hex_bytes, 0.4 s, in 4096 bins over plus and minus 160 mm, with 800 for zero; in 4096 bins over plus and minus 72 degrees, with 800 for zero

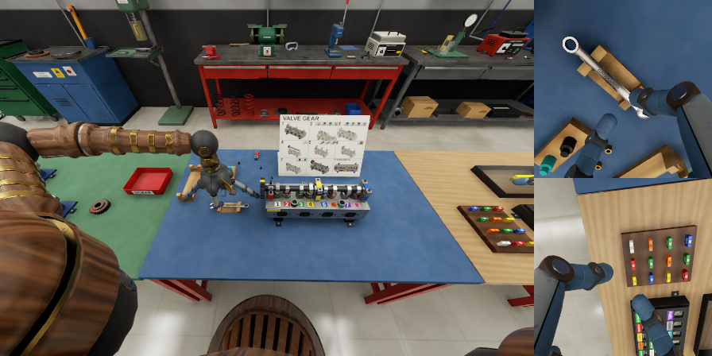R 863 434 241, 0 100 0, 79 0 61, 39, tips 0 -29 179, 145 0 158, 0 29 178, -140 0 163. L -188 615 434, 0 100 0, -1 0 -100, 28, tips 0 23 179, 146 0 158, 0 -24 179, -144 0 160. Base. Head 10 48. Camera 693, 0 75 66, 100 0 0

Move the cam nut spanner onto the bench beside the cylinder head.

802806805800800800CD38008008008008008008008008008008008008038019027FB7FD800DBC8008008008008008008008008008008008007FF8007FF800800
